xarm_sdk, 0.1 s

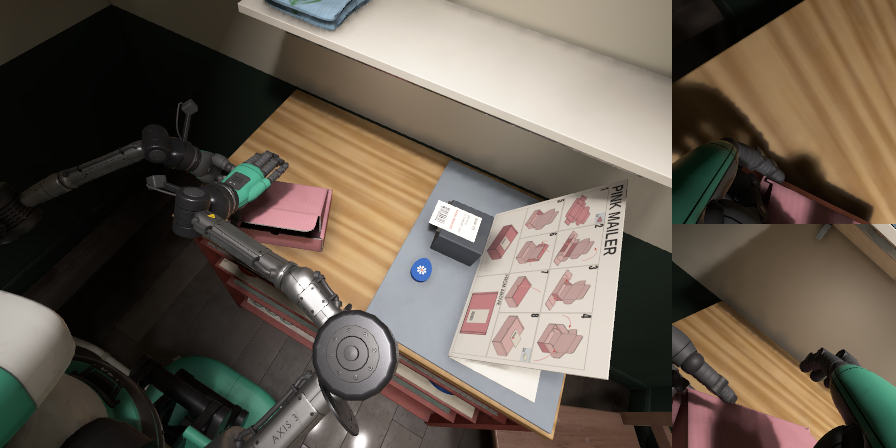R 540 21 1021, 29 2 -96, 96 2 29, 96, tips 12 -37 105, 21 130 107, 4 130 108, -12 130 104, -31 124 84. L 611 98 945, 25 -90 -35, -41 -43 80, 51, tips 15 -3 124, 17 -94 125, 7 -44 74, -10 -40 66, -21 -39 59. Base. Camera 233 -308 1640, 46 19 -87, 48 -88 6
right.set_servo_cartesian([540.5, 21.3, 1020.9, 163.2, -0.7, 91.5])
right.set_gripper_position(850)
right.move_thumb(12.1, -37.2, 104.7)
right.move_index(21.1, 129.8, 106.8)
right.move_middle(4.3, 130.1, 108.5)
right.move_ring(-12.1, 130.2, 104.5)
right.move_little(-30.6, 124.3, 84.4)
left.set_servo_cartesian([611.3, 98.3, 945.3, 113.6, -28.8, 3.8])
left.set_gripper_position(453)
left.move_thumb(15.0, -2.8, 124.4)
left.move_index(17.0, -94.3, 125.3)
left.move_middle(6.5, -43.5, 74.2)
left.move_ring(-9.7, -40.2, 65.8)
left.move_little(-21.4, -38.9, 59.4)
base.move(0.0, 0.0, 0.0)

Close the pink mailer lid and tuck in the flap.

right.set_servo_cartesian([544.8, 22.9, 1017.6, 162.3, -0.7, 90.7])
right.move_thumb(20.8, -34.2, 107.6)
right.move_index(21.4, 130.0, 106.8)
right.move_middle(3.6, 129.7, 108.0)
right.move_ring(-12.1, 130.4, 104.4)
right.move_little(-30.6, 124.3, 84.3)
left.set_servo_cartesian([609.0, 96.8, 944.0, 113.4, -27.9, 3.8])
left.set_gripper_position(319)
left.move_thumb(15.2, -3.6, 124.5)
left.move_index(12.0, -84.3, 125.3)
left.move_ring(-9.7, -40.1, 65.9)
left.move_little(-21.2, -38.9, 59.4)
base.move(0.0, 0.1, 0.0)
